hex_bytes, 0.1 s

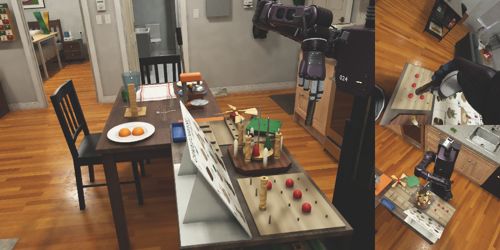R 333 277 784, 5 98 20, -28 20 -94, 14, tips 12 24 104, 20 50 106, 5 52 105, -9 36 47, -19 35 43. Base. Camera 617, -2 40 91, 100 5 0

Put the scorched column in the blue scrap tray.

7CB7C78077F280D838FF1800800800800800800800800800800800800800800800800800800
